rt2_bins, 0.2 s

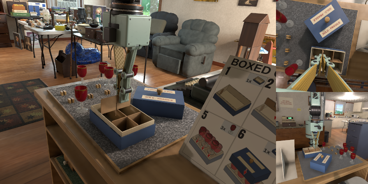R 862 -266 907, 0 0 -100, -3 -100 0, 1. Base. Camera 514 -716 1169, 62 68 -40, 76 -65 7

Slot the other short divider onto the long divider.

0 128 128 118 128 128 128 255 128 128 128
